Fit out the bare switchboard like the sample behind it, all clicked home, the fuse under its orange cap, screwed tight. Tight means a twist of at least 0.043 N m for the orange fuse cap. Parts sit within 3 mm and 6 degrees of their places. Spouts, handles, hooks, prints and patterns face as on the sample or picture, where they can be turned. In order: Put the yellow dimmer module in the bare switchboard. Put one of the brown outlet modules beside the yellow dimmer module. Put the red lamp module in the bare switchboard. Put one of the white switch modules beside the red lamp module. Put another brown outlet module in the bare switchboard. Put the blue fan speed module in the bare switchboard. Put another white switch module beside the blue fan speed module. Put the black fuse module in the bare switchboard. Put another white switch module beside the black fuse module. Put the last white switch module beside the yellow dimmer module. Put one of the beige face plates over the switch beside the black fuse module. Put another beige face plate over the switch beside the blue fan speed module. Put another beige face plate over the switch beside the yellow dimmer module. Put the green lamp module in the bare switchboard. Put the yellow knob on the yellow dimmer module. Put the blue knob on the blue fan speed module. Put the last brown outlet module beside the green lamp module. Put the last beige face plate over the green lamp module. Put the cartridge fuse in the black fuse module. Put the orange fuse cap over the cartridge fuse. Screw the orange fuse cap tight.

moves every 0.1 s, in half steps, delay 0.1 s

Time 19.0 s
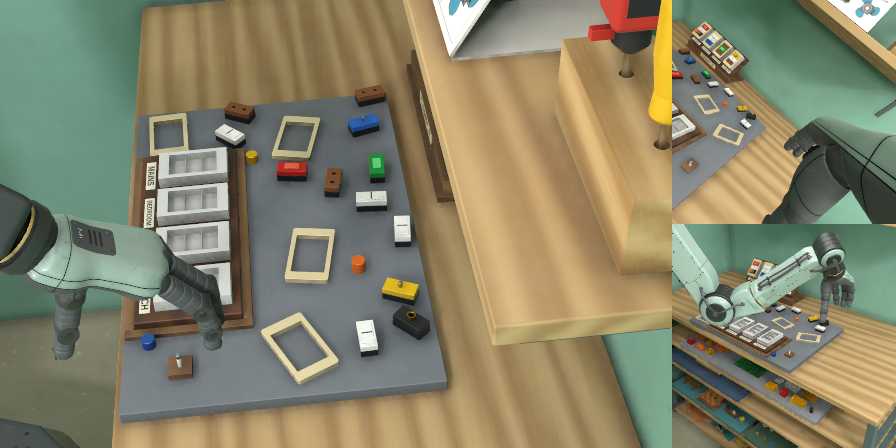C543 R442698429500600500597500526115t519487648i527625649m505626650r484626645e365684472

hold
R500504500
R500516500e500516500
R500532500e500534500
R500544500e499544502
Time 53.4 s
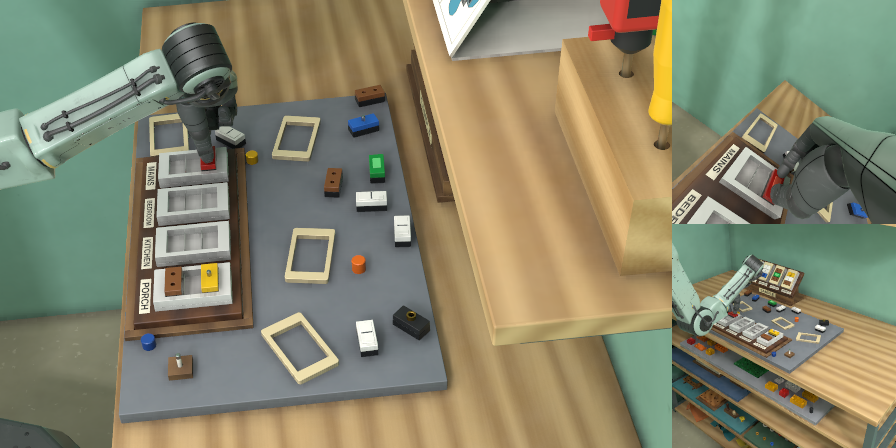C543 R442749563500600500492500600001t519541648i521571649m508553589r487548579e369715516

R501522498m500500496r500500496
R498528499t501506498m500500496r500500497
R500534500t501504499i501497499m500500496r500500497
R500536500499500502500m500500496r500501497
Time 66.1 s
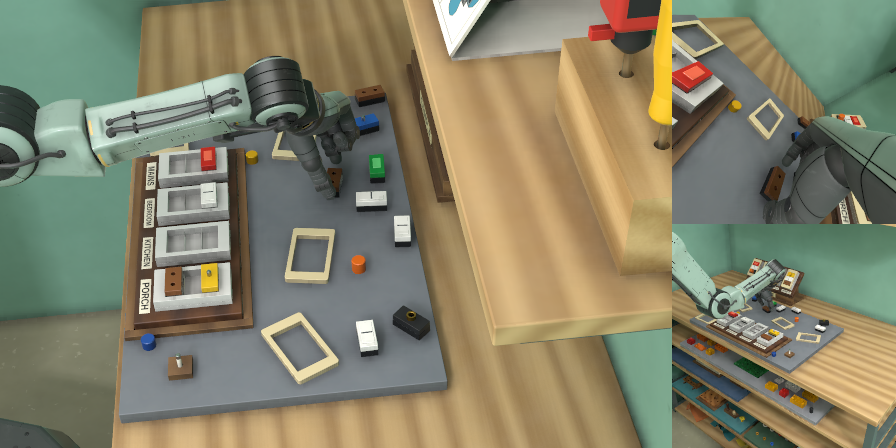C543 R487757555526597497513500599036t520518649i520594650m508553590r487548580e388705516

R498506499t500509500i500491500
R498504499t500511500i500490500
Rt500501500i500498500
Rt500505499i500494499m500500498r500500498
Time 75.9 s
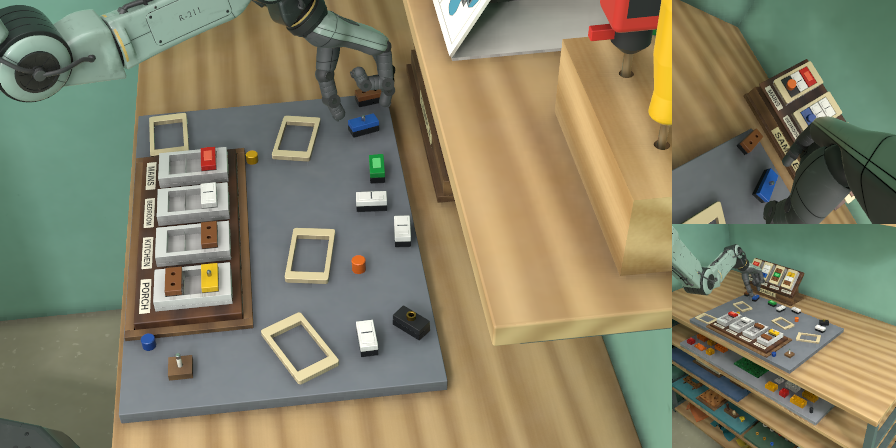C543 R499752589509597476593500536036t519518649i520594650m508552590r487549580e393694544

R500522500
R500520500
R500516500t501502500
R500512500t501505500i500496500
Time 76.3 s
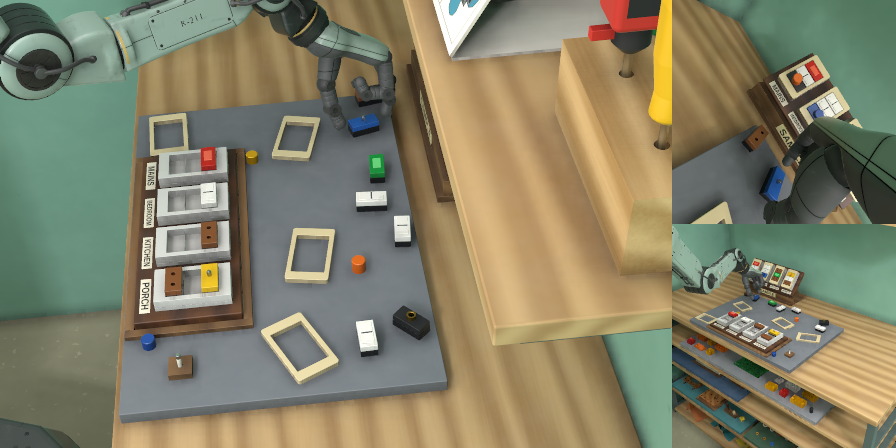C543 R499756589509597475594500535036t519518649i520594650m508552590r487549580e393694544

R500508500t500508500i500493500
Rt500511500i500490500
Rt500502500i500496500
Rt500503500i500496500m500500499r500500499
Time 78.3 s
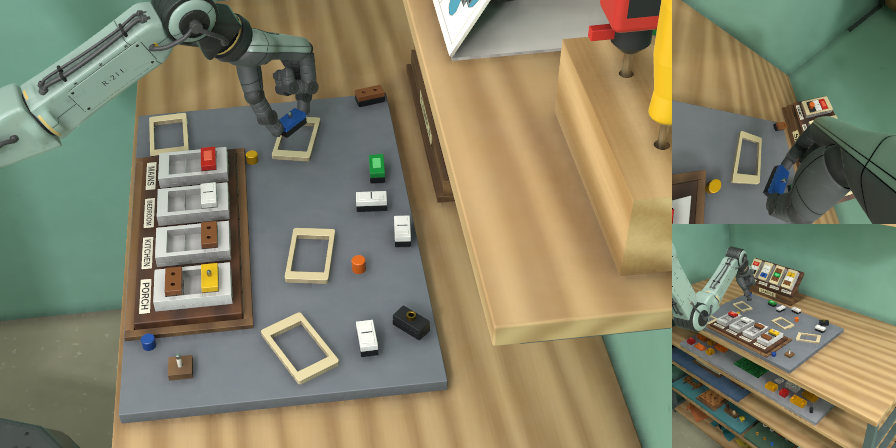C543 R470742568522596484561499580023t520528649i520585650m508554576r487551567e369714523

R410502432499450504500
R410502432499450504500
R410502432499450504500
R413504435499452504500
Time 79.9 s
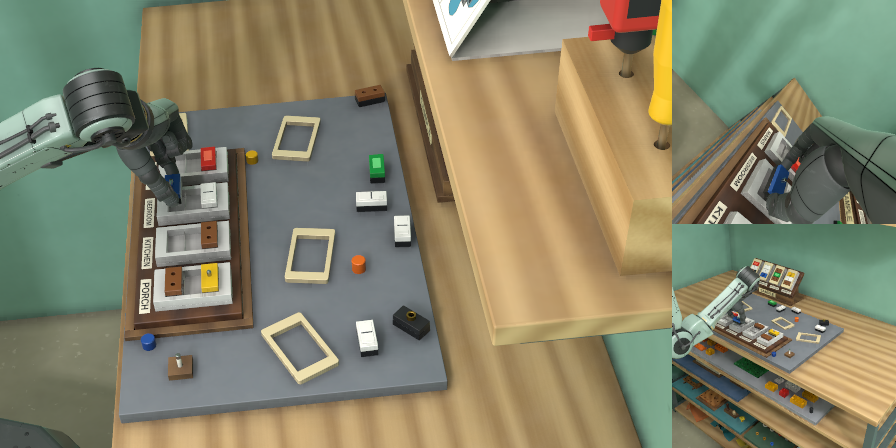C543 R432747541528596502491500600023t520528649i520585650m508554576r487551567e343721509

R500516500
R500516500
R500512500
R498510499
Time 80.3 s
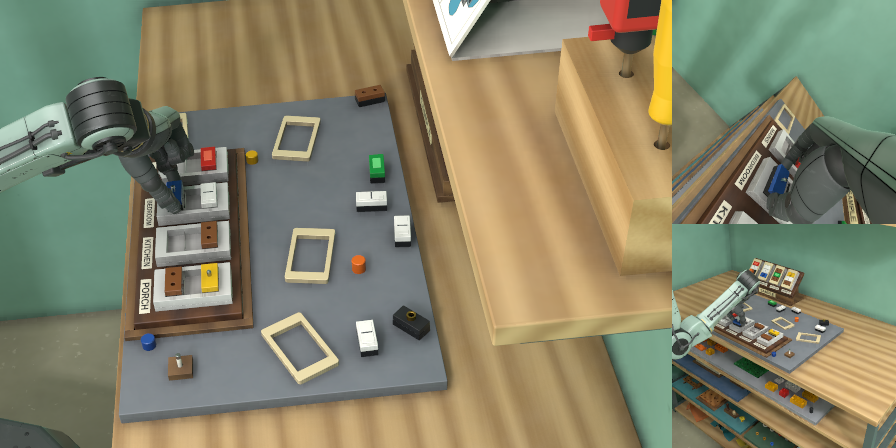C543 R432750541528596502491500600023t519528648i520586650m508554576r487551567e342721509

hold
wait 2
Rt501506499i501493499
Rt500501500i500500501
Rt500499500i500501500
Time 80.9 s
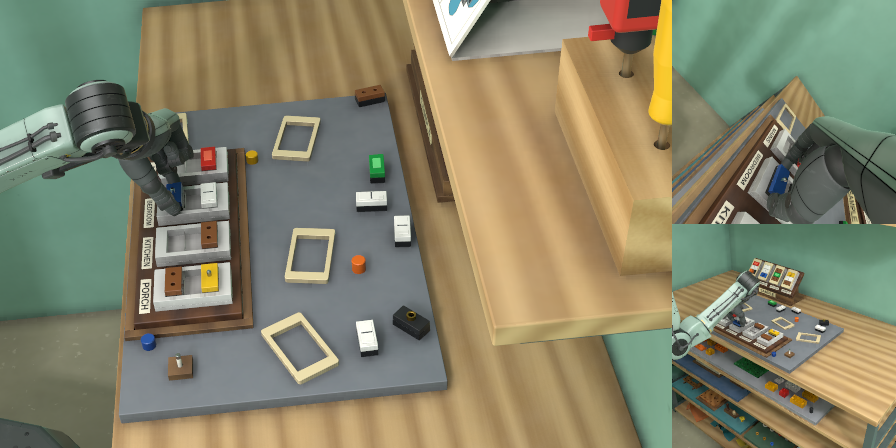C543 R431751541529596502491500600023t519528648i519586650m508554576r487551567e341721509

hold
Rt500499500i500500499
Rt500499500i500501500
Rt500496500i500503500
hold
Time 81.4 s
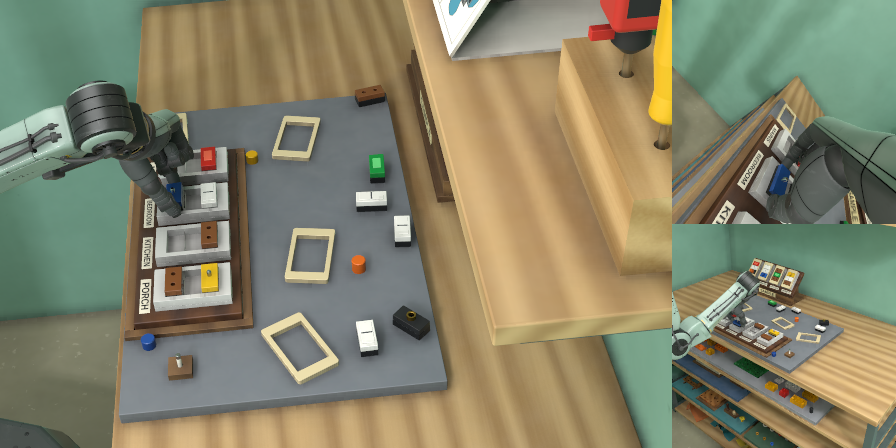C543 R431751541528596502491500600026t519526649i519588650m508554576r487551567e341721509

Rm500500501r500499501
Ri501500500m500499506r500498506
R502494501i500499500m500498509r500497508
R500484500m500498509r500498508
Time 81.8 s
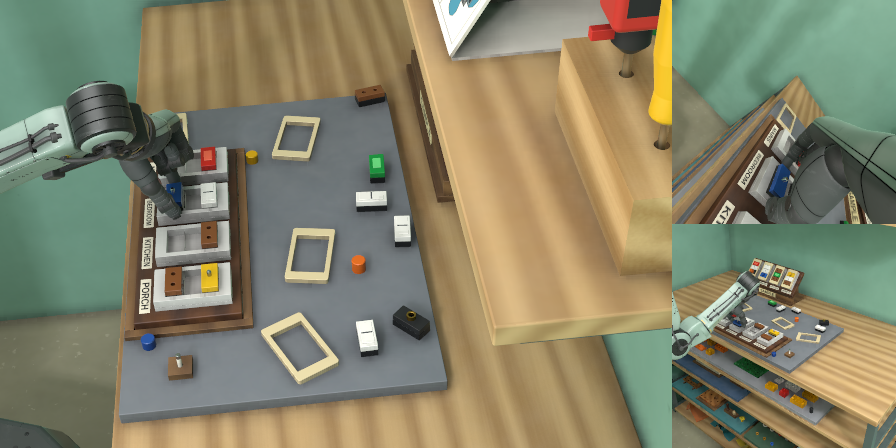C543 R431751541528596502491501600030t519523648i519591650m508554577r487550569e341721509

R502478501499500504500t501504500i500497500m500499509r500499507
R503480503498500510500t500507500i500494500r500500505
R505488504500500517500t501510500i501491500
R506496502499500519500t500511500i501490500
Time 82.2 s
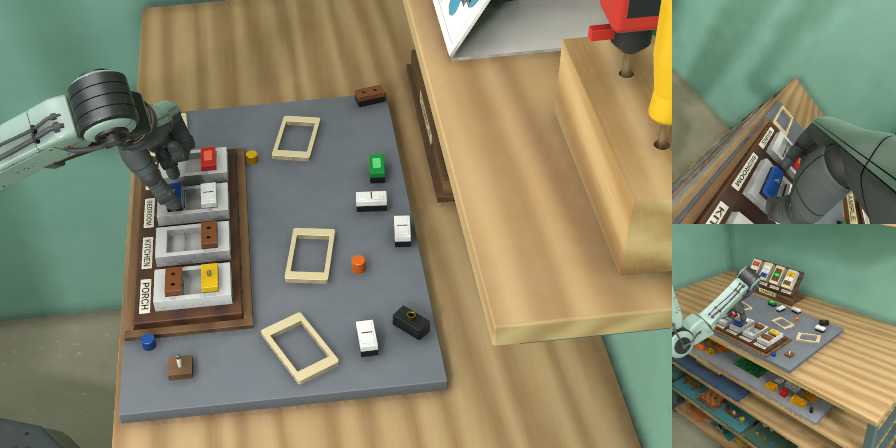C543 R432747541525597501492501600025t519526649i520588650m508552589r487548579e345721509

R504500500499500521500t500510500i501489500
R502500501499500521500t500499500i500499500
R504500501499500519500t501504499i501495499m500500498r500500498
R504500501497500518500t500500501i500499500m500501500r500501500
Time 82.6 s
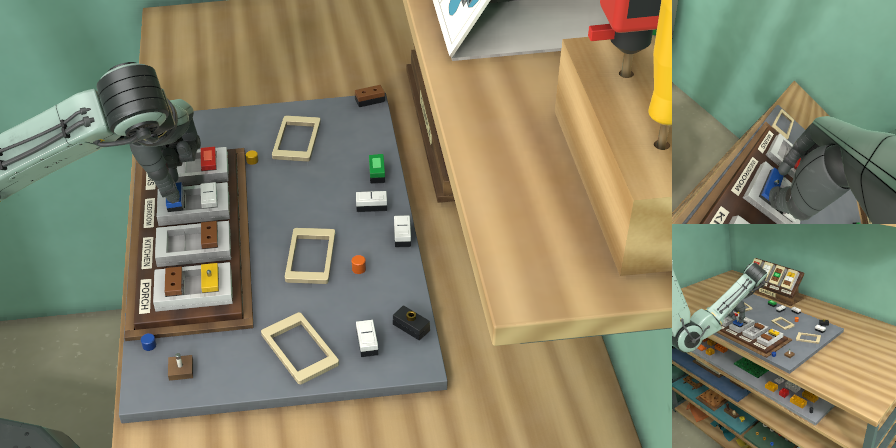C543 R432747541510599501491500600008t519537649i521576650m508552590r487548580e353719509

R504500500499500515500t500503500i500496500r500500501
R503502499t500503501r500500501
Rt500503499
Rt500508498i501494498m500500498r500500497
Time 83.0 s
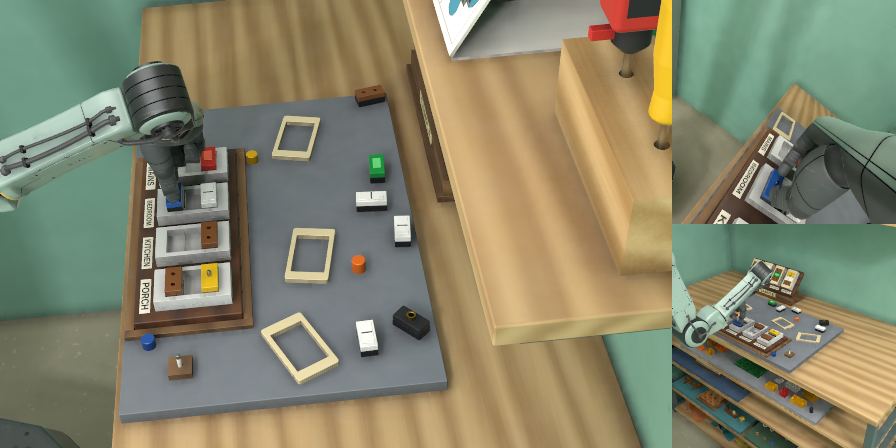C543 R432747541500600500491500600007t520538649i521574650m508553590r487548580e359718510

R500504500t501513496i502489497m500499496r500500496
R504508501i502489497
R504514501t499495502i499506502m499500502r500500502
R502520501t499495502i499507502
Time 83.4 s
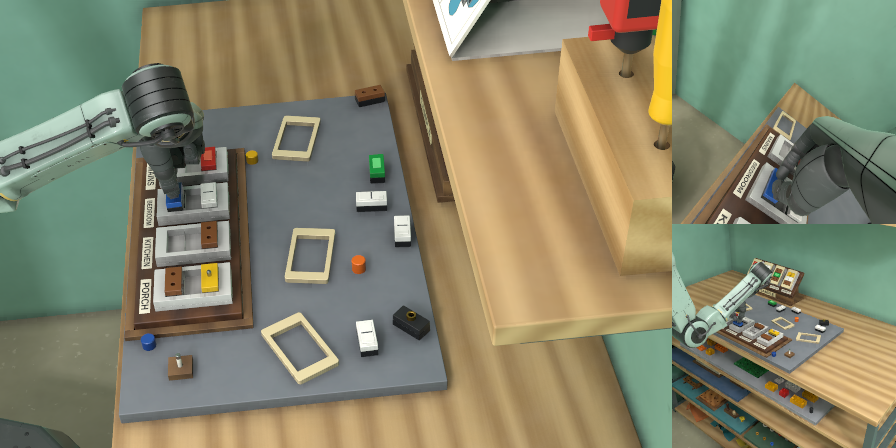C543 R432748541500600500491500600000t521547647i523565648m508552586r487548576e359718510

R499526502t499499500i499504501m500500501r500500501
R499534502i499503501m500500497r500501497
R499538502r500500496
R500540500m500500496r500500496
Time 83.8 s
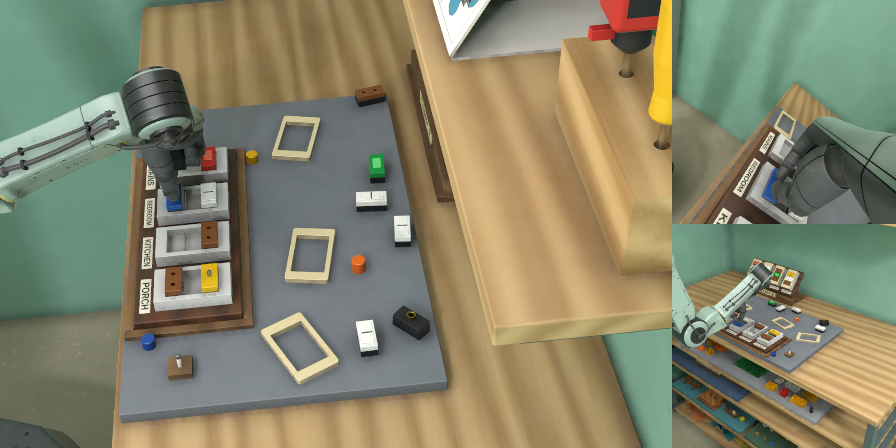C543 R433749541501600501491499600000t521544647i523565647m508552588r487549578e359718510

R497536501m500500496r500501497
Rr500501498
hold
hold
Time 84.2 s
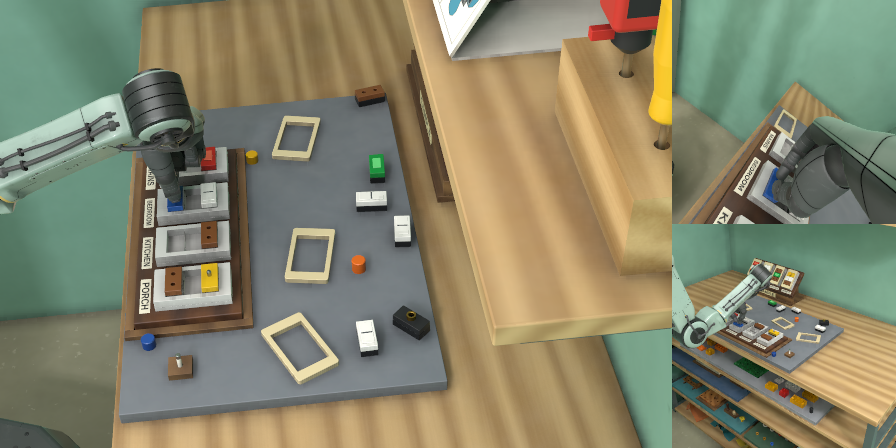C543 R433750541501600500491500600000t520546646i522566647m508553583r487550573e358718510

R506506500499506502500i500501501
R518478503500514500500i500500501
R545466504501530496500t500499500i500500499
R568470502500546496500t500494500i499505500m500500503r500499502
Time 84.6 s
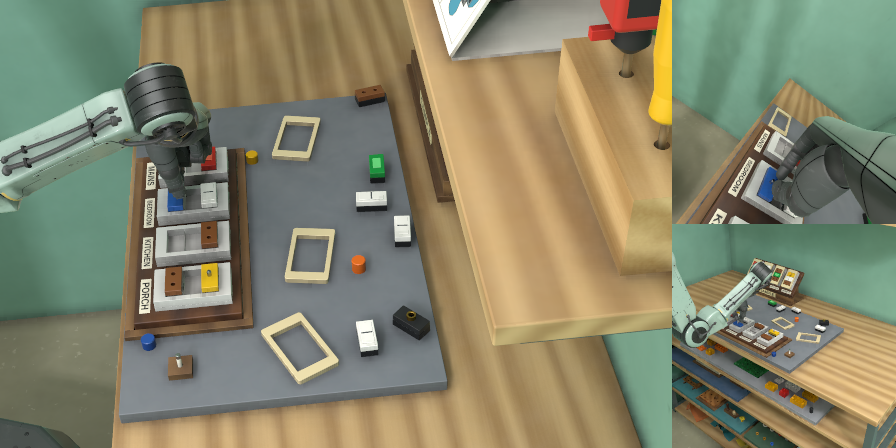C543 R436747542501600500499500600000t520545647i522567648m508553583r487550573e359718510

R576484503500554496500t500489501i498512501m500499504r500499504
R580494504500556494500t500485502i498516502m500499504r500499505
R581498505498558493500t500485502i498516502m500500503r500500504
R583500506498558493500t500486501i499515501m500500503
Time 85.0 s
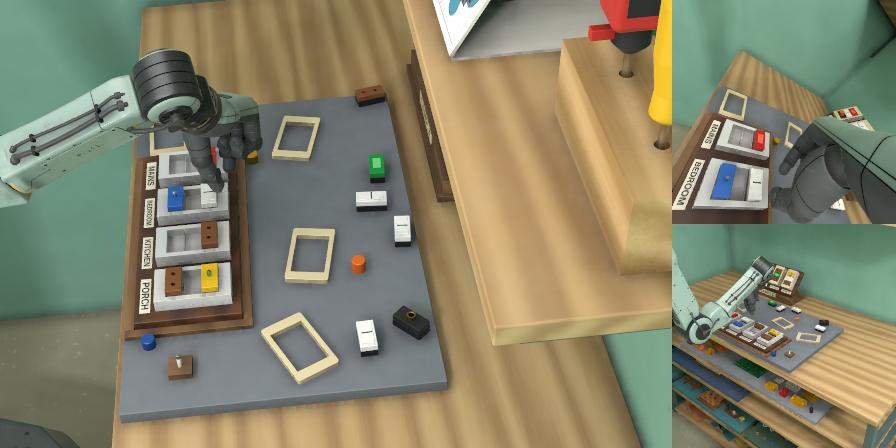C543 R453744542503600498539500592013t520533648i521579649m508552587r487548578e363717510

R581500507496556492500t500488500i499512500m500501502
R579498506496556494500r500500501
R581498507496556494500t500495500
R583500506496556494500m500500501
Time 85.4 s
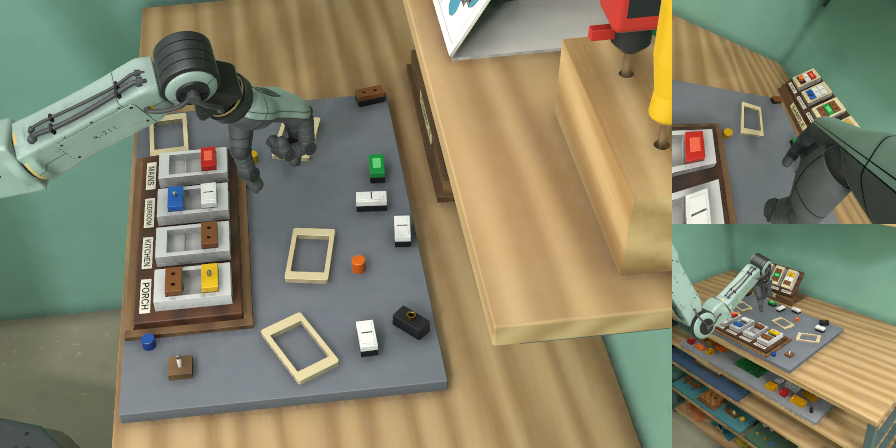C543 R471744543504600494574501567034t520520648i520593650m508553589r487549579e368715513

R583498506496556494500
R581500507496556494500
R581508507493556495500
R579516506493554495500
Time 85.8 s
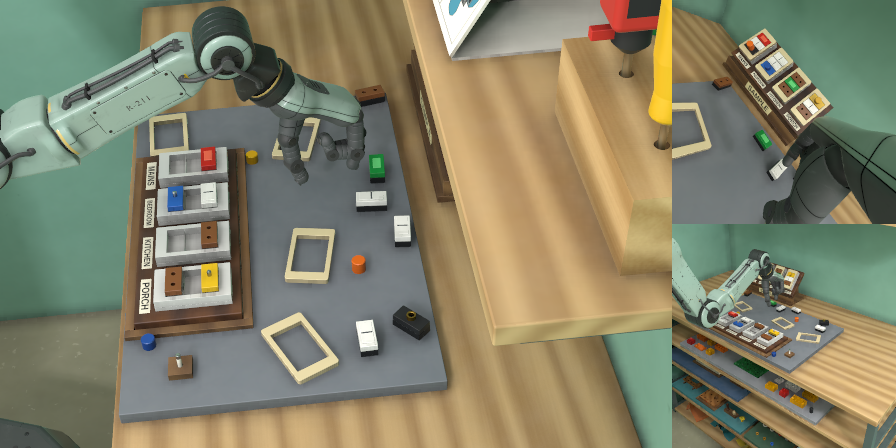C543 R489745543502599490595501530036t520518649i519593649m508552590r487549580e377711518

R564528507495544496500
R545538506497532497500
R523526502497516497500
R506508500499504497500
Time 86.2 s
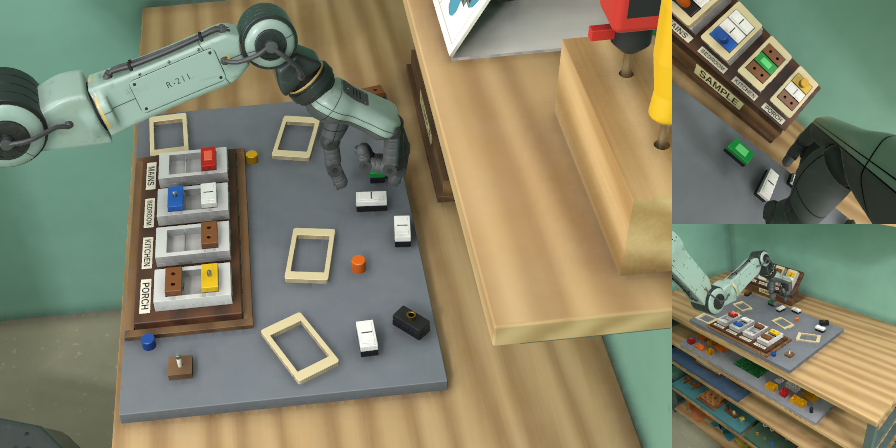C543 R501751544499599486600501501036t520518649i519593649m508552590r487549580e388704524

R500500500
hold
R500502500
R500510500
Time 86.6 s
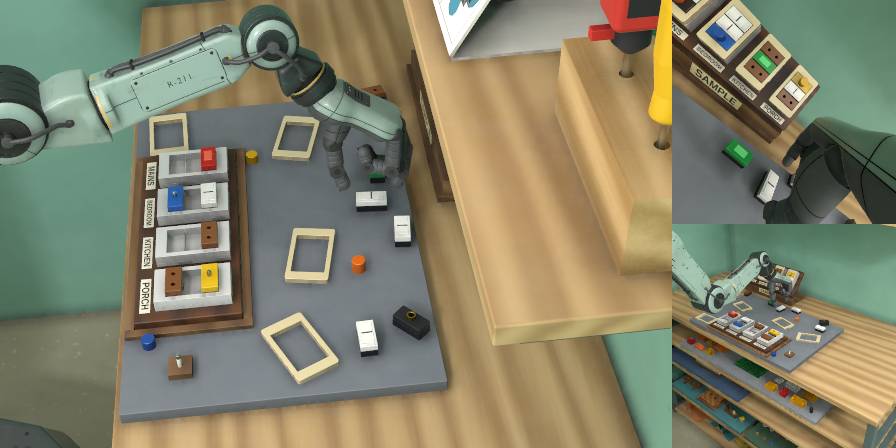C543 R501751544500599486600500500036t520518649i519593649m508552590r487549580e389703524

R502516501
R502520501
R500522500
R500520500
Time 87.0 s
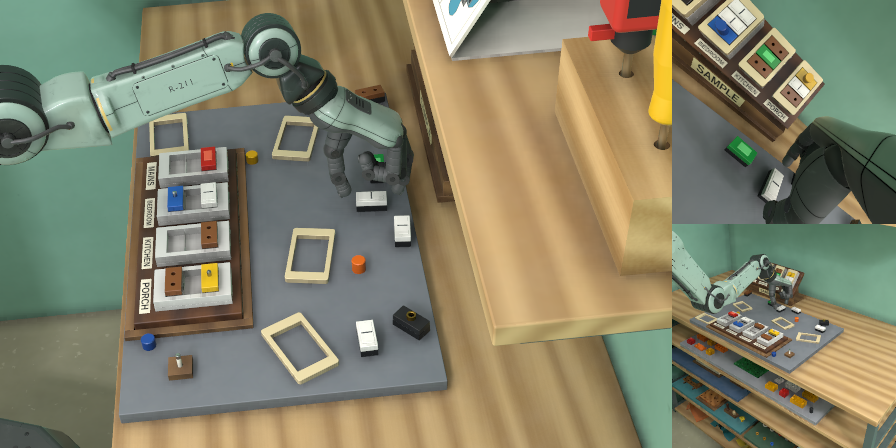C543 R501755544500599486600500500036t520518649i519593649m508552590r487549580e389703524

R498516499t500502500i500499500
R500510500t500506500i500495500
R500506500t500509500i500492500
Rt500511500i501490500
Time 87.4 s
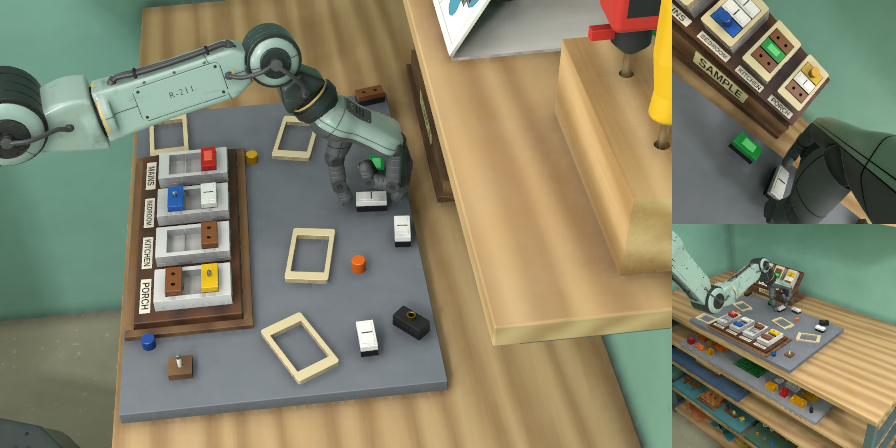C543 R501758544500599486600500501031t520521649i520591650m508552590r487549580e388704524

Rt500501500i500499500
Rt500504499i500496499m500500498r500500498
Rt501508498i501491498m500499496r500500496
Rt501511498i502489498
Rt500511498i501489498m500500496r500500496
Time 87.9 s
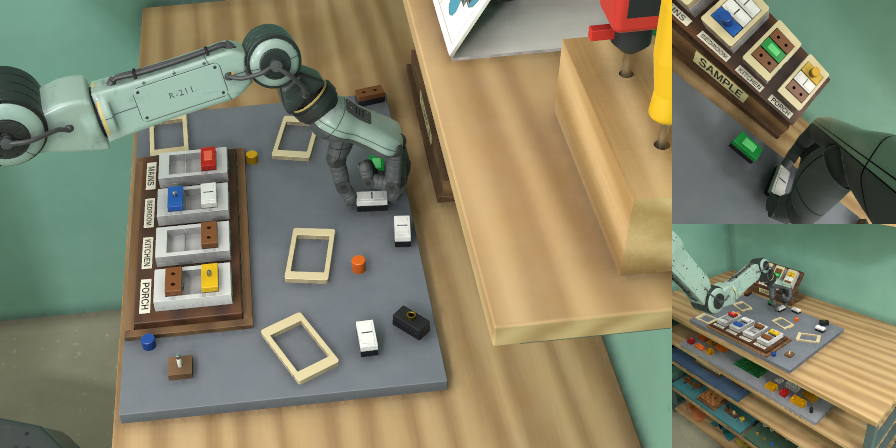C543 R501758544500599486600500501023t520527648i520586649m508552588r487549578e388704524

R500496500m500500496r500500497
R497476501500498500500m500500496r500500497
R491454501500494500500t501511498i501489498m500500496r500501497
R473438498500480500500m500500496r500501497
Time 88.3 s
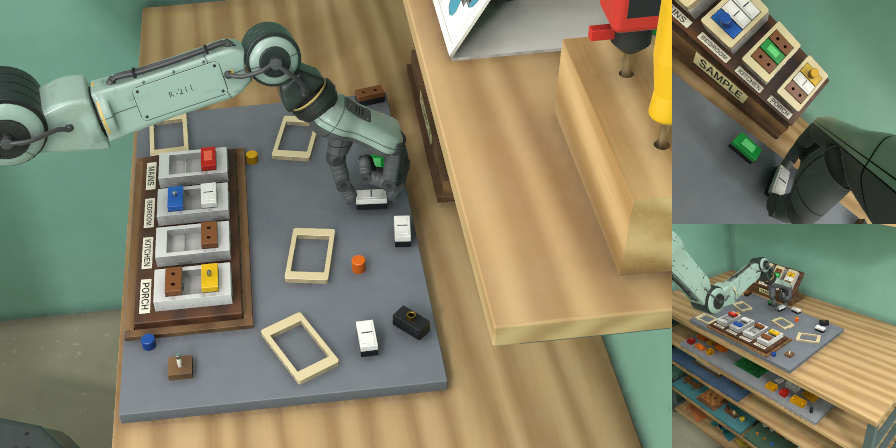C543 R501756544500599486600500501022t519527648i520585649m508552583r487549573e388704524

R455432496500466500500
R442448495500456500500m500500496r500501497
R435472497499450502500
R430492498501448503500
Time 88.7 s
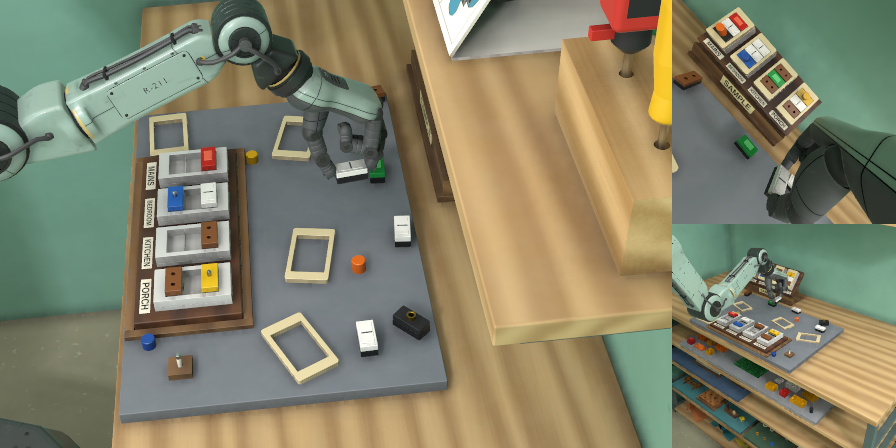C543 R492743544505599486597499524022t519527648i520585649m508552579r487550570e381709520

R430500498501448503500m500502499r500501498
R429502495499448502500
R429500495499448502500
R431500496501448503500
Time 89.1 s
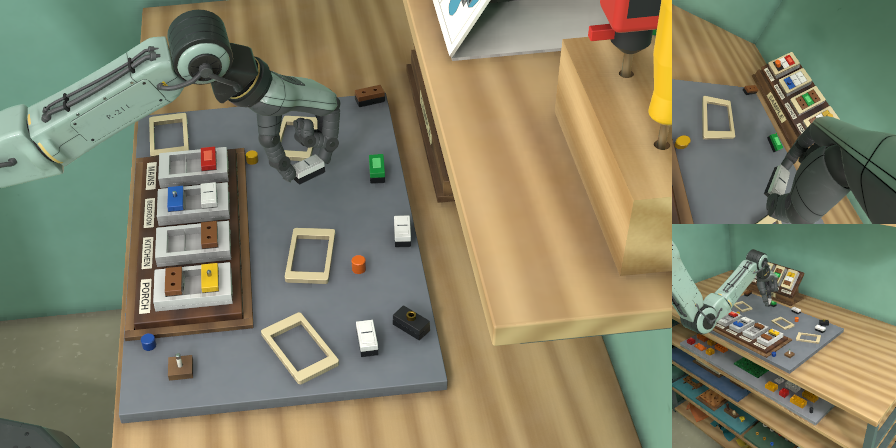C543 R477742543509599488580500560023t519527648i520585649m508554576r487551568e371714515

R431502496501448503500
R431502496501448503500
R431500496501448503500
R429502495501448503500
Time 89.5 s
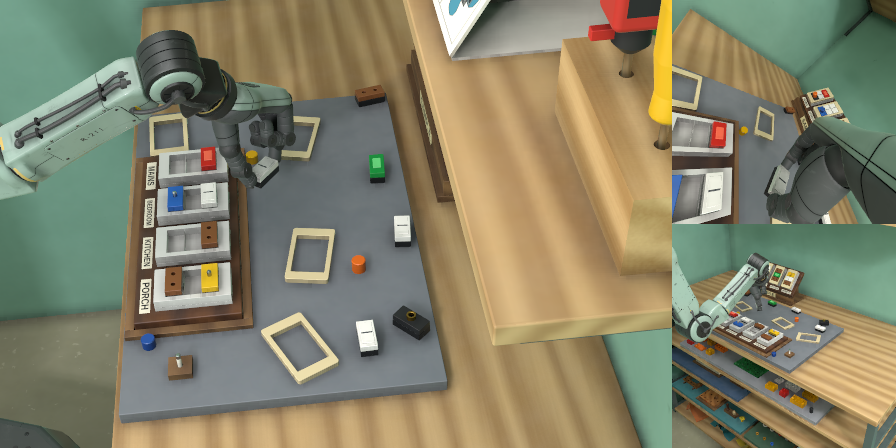C543 R462742543513599493551499586023t519527648i520585649m508554576r487551567e364716512

R431502496499448502500
R431504496499448504500
R433508496500450504500
R446518497501458503500
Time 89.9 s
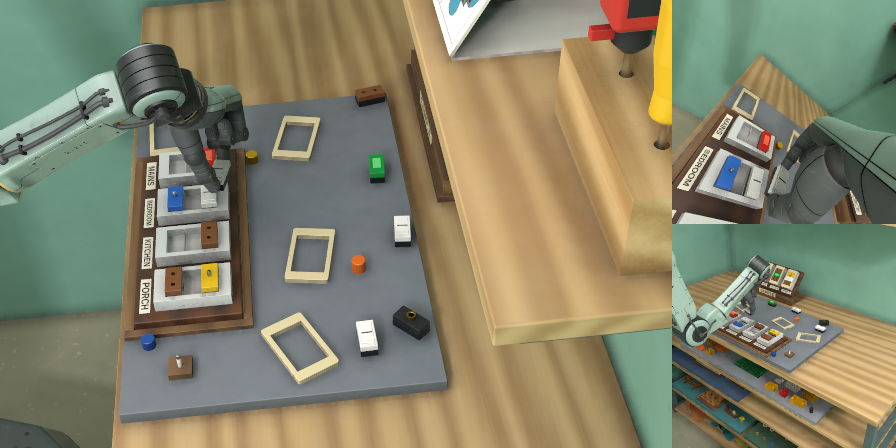C543 R447742542515599498514500599023t519527648i520585649m508554576r487551567e360718510

R461526496499470502500
R479520499499484502500
hold
hold
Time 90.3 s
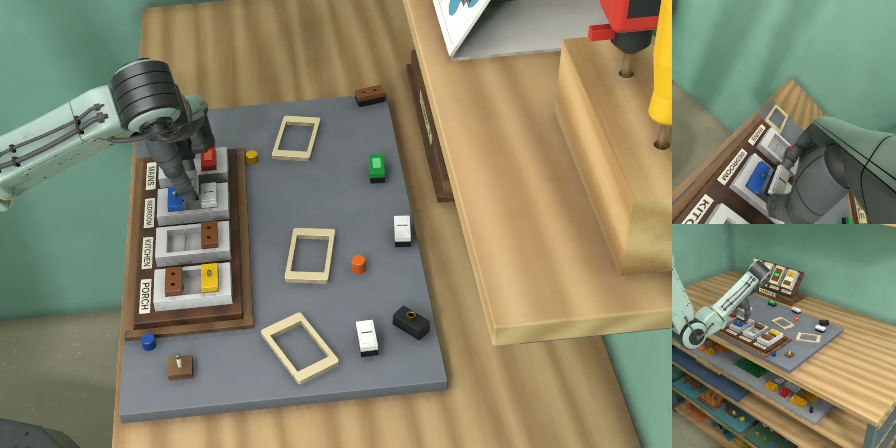C543 R438746542515599501491500600023t519527648i520585649m508554576r487551567e357718509

hold
R500502500499502502500
R501504498499502504500
R501510498499502502500
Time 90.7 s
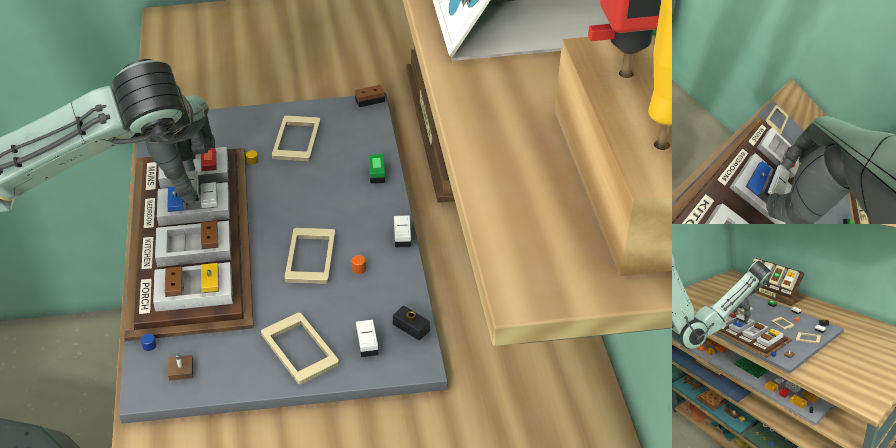C543 R438746542514599501491500600023t519527648i520585649m508554576r487551567e357718510

R500516500
R500518500
R500516500
R500512500
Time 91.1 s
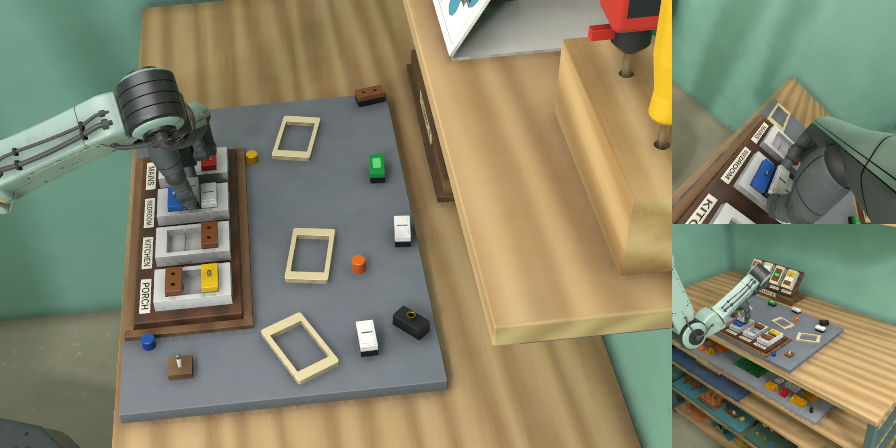C543 R438749541513599501492500600023t519527648i520585649m508554576r487551567e356718510

R500508500
hold
hold
hold
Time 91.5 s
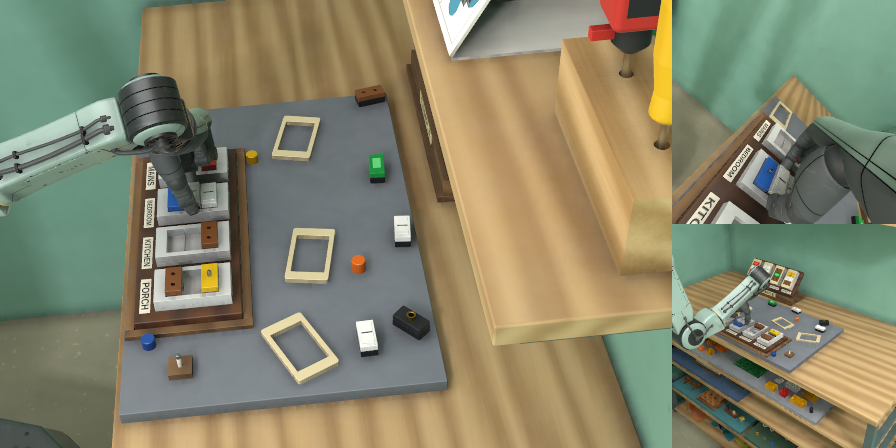C543 R438751541513599501492500600023t519527648i520585649m508554576r487551567e356719510

Rt501506499i501495499
Rt499500500i500499500
Rt500499500i500501500
hold
Rt500499500i500501500
Rt500499500i500501500
Rt500498500i500502500
hold
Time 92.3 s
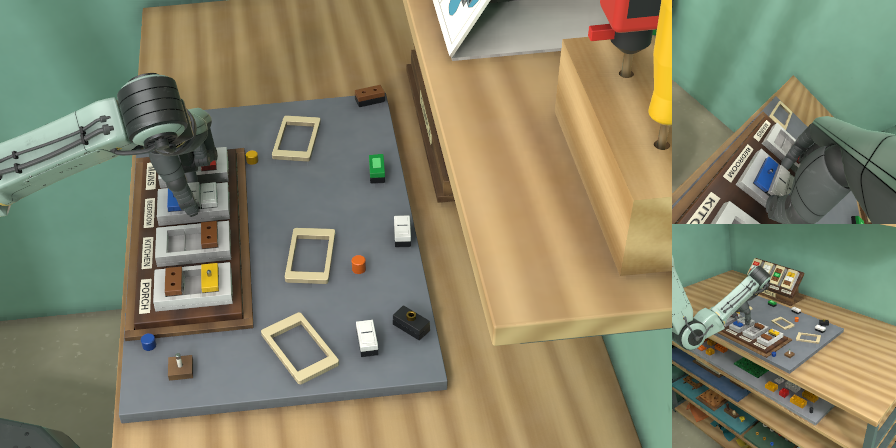C543 R438751541513599501492500600026t519525648i520587649m508554576r487551567e356719509

R500496500t500498500m500499503r500499503
R500486500m500499507r500499506
R500480500499500502500t500504500i500498500m500499513r500497512
R501482503500500506500t500508501i500494501
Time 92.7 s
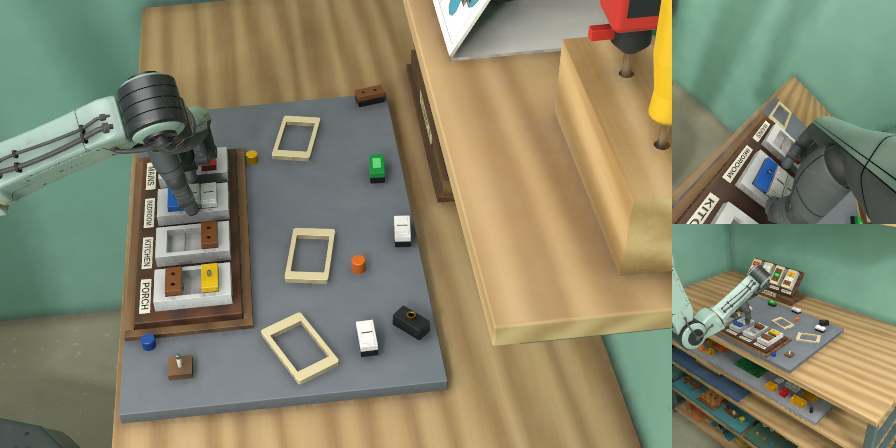C543 R438750541513599501492500600028t519523648i519589649m508553579r487550570e356719510

R503490503499500508500t501511501i501491501
R504496501499500508500t500511500i501489500
R502500501501500509500t500507500i501489500
R502500501501500509500t500505500i501494500
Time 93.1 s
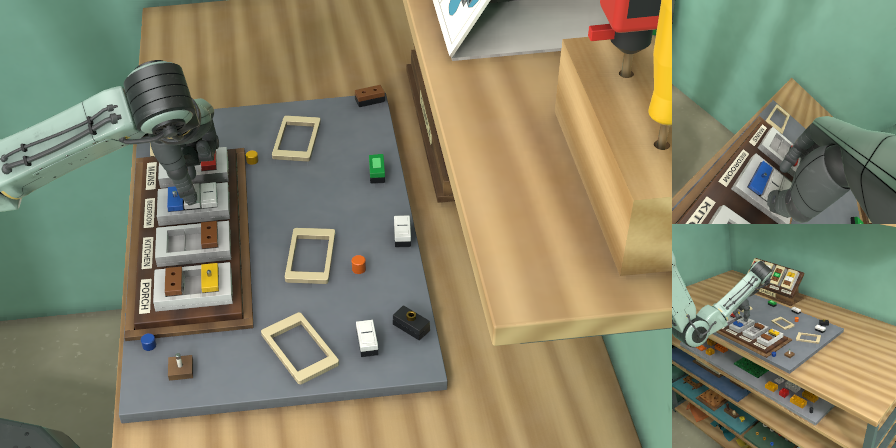C543 R438748542508600500492500600014t520533649i520581650m508553589r487548579e360718510

R502500501499500508500t500504500i500495500
R502502501499500508500t500503499i500497499
R502502501500500506500t500508498i501492498m500500497r500501498
Rt500501500i500499500m499500500r500500501
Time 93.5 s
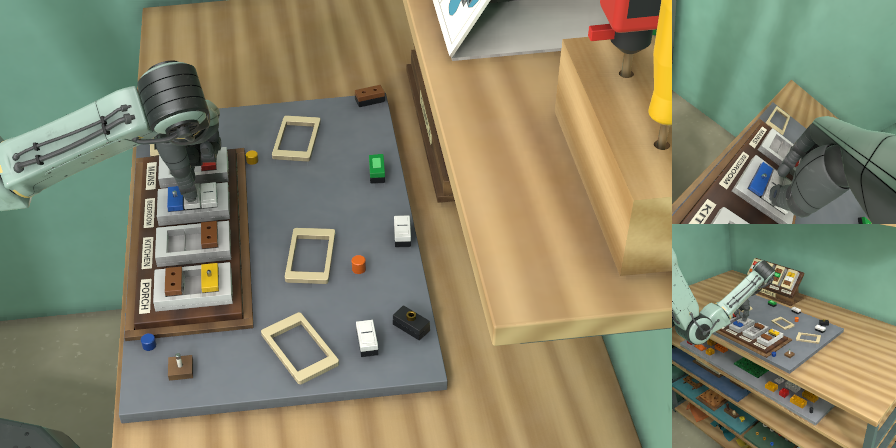C543 R438748542501600500492500600005t520539649i521573650m508553590r487548580e363717510

R498502499i500501501m500500501r500500501
R498502499m500500502
R500502500
R500506500
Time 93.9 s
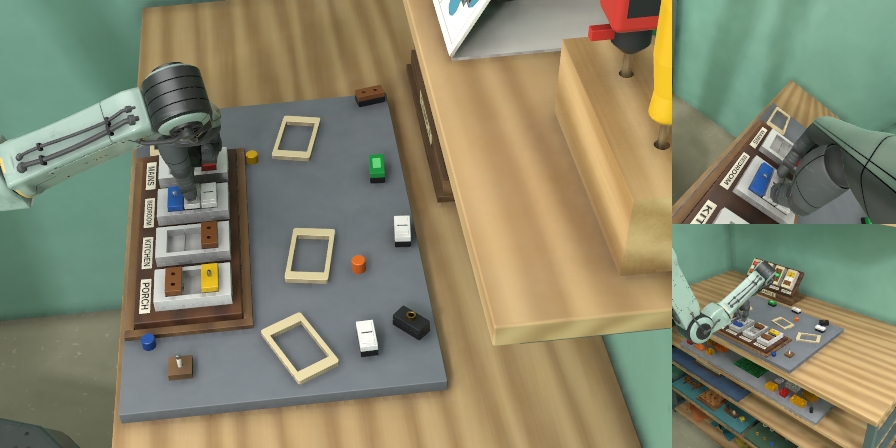C543 R438748542500600500492500600002t520541649i521572650m508553590r487548580e364716510

R500510500
R500516500
R500524500
R500532500
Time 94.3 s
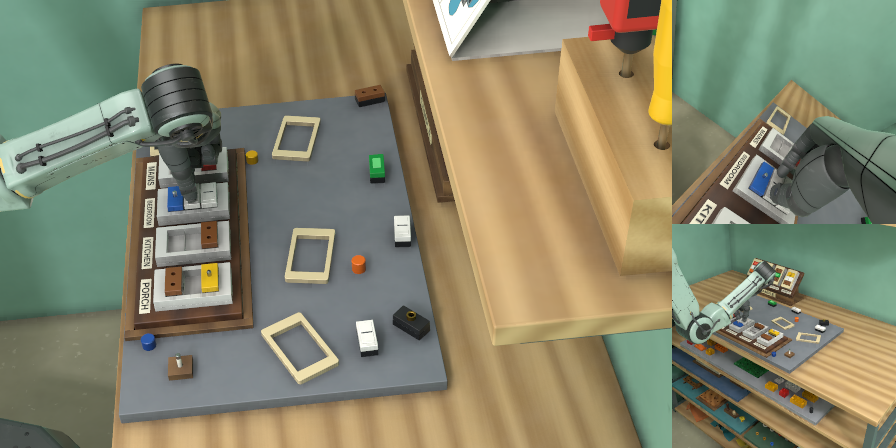C543 R438749542501600501492499600003t519540649i521572650m508553590r487548580e364716510

R500538500
R501540498i499501500
R501542498
Ri499501500
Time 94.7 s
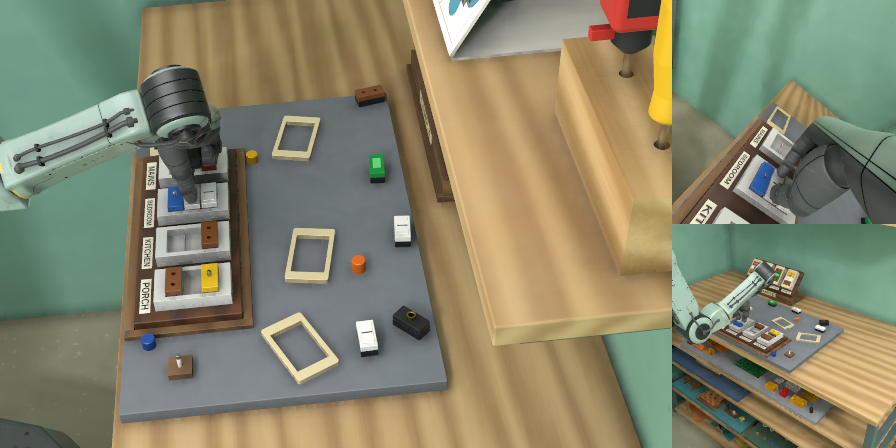C543 R438749542501600501492499600003t519540649i521572650m508553590r487548580e364716510

hold
hold
R506512496499504502500t501495500i499505500
R514486490499512502500t500490500i498510500
R534472477500528500500t501485500i498514500
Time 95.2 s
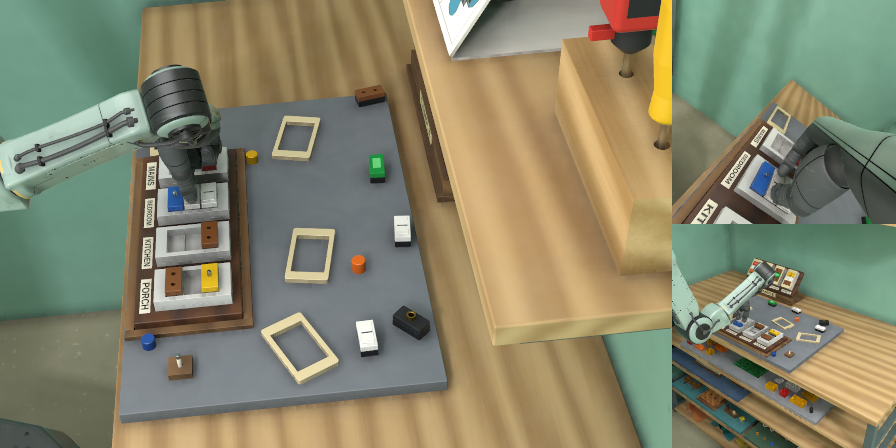C543 R438749542500600500493500600004t519540648i521574650m508553590r487548580e364717510

R548470462500544500500t500488500i499512500
R553482456500552500500t500490500i499510500
R557492457501554498500t500491500i500508500
R558500458499554497500t500493500
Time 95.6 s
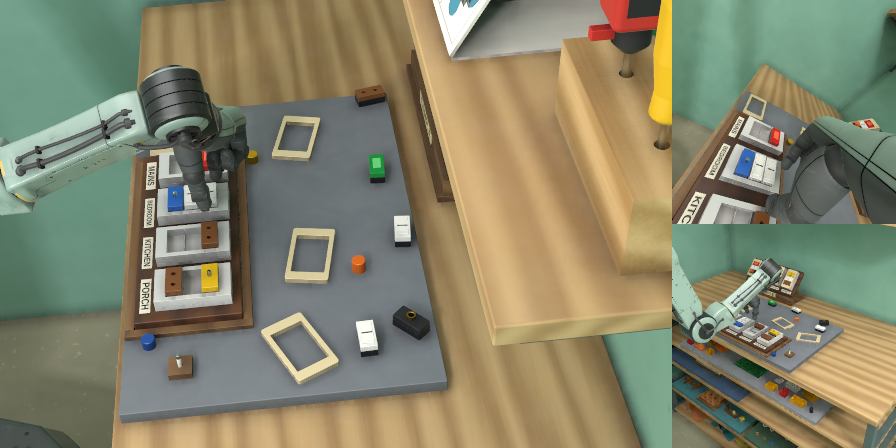C543 R448744534499600500522500597026t520525649i520588650m508553590r487548580e366716507

R558500458498554499500
R558500458499552497500
R557498457499552497500
R557500455499554497500
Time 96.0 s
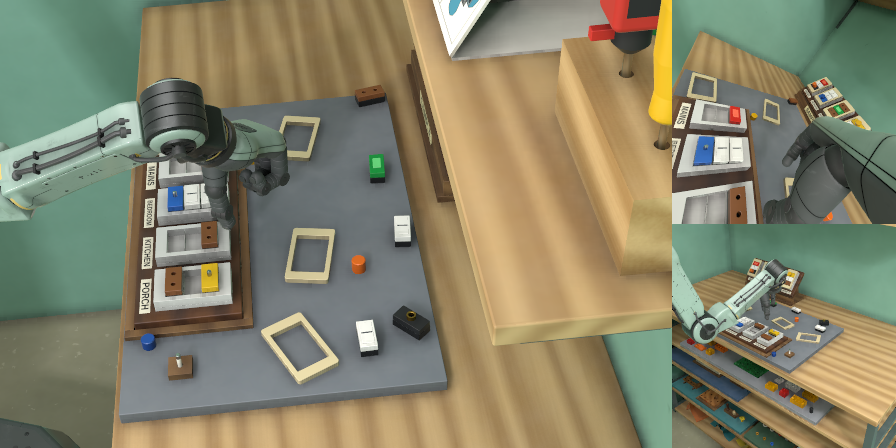C543 R461744525499600500559500581035t520519649i520593650m508553590r487548580e366715506

R559500456499554497500
R558500458498554499500
R558500458498554499500
R558500460499552497500
